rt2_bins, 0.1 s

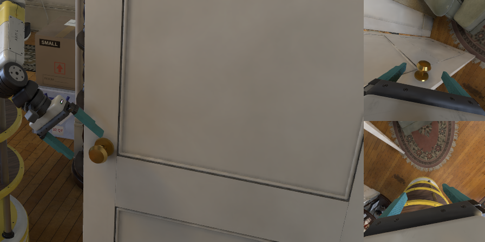R 379 -115 1020, 0 0 -100, 0 -100 0, 110. L 830 111 904, 39 62 -68, -57 -42 -71, 110. Camera 2084 -645 1686, -68 60 -43, 63 77 8

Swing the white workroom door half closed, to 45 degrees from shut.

0 128 128 128 128 128 128 0 132 133 121 128 128 128 0
